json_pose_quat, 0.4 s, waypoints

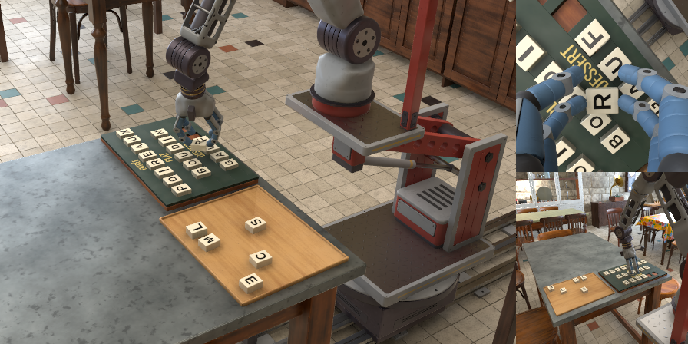R 711 -38 73, -23 -20 -95, -75 66 5, 34, tips 18 -25 147, 18 25 146, -18 25 147, -18 -26 147. Base. Camera 1491 1342 936, -49 -70 -52, -83 55 4
{"arm": {"position": [0.711, -0.038, 0.073], "rotation": [0.148, 0.411, -0.899, 0.041], "gripper": 0.034, "thumb": [0.018, -0.025, 0.147], "index": [0.018, 0.025, 0.146], "middle": [-0.018, 0.025, 0.147], "ring": [-0.018, -0.026, 0.147]}, "base": [0.000, 0.000, 0.000]}

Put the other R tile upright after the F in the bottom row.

{"arm": {"position": [0.689, -0.105, 0.073], "rotation": [0.137, 0.580, -0.800, 0.067], "index": [0.018, 0.025, 0.147], "middle": [-0.018, 0.022, 0.146], "ring": [-0.018, -0.022, 0.146]}}
